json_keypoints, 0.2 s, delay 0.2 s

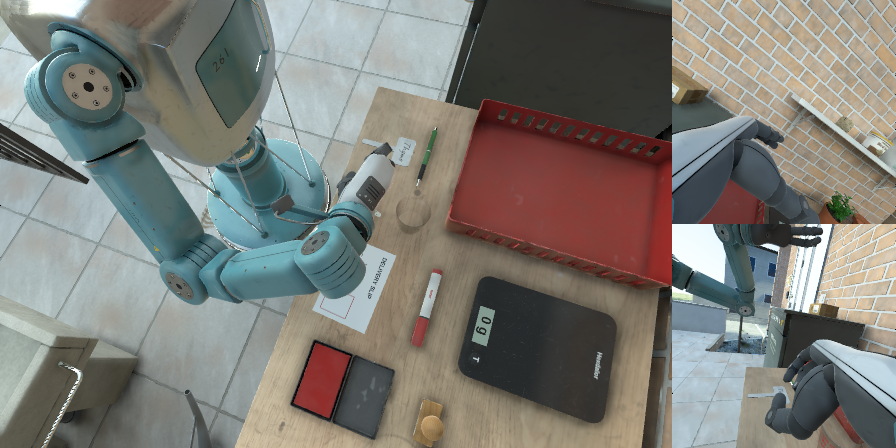R 446 -146 115, -36 50 -78, 50 81 29, 11, tips 18 29 106, 18 65 107, 6 43 75. L 474 14 412, 35 -93 -15, -94 -35 -5, 96, tips 15 12 123, 21 -106 124, 4 -106 125. Camera 557 -419 679, -19 28 -94, 93 35 -9
{"right": {"points": [489.6, -206.2, 209.0, 438.5, -158.2, 110.5, 453.8, -133.3, 119.4], "thumb": [17.8, 28.8, 105.9], "index": [17.6, 65.3, 107.4], "middle": [6.3, 43.3, 74.6]}, "left": {"points": [432.0, 125.2, 429.7, 419.6, -5.9, 409.2, 528.3, 34.3, 414.8], "thumb": [15.1, 11.9, 123.1], "index": [21.2, -105.6, 124.3], "middle": [4.1, -106.1, 125.3]}}

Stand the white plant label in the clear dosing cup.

{"right": {"points": [516.6, -114.7, 183.0, 459.3, -95.8, 78.2, 467.8, -66.7, 83.3], "thumb": [17.8, 28.7, 105.9], "index": [17.6, 65.4, 107.5], "middle": [6.3, 43.4, 74.8]}, "left": {"points": [431.9, 125.5, 429.8, 419.4, -5.6, 409.2, 528.1, 34.4, 415.0]}}
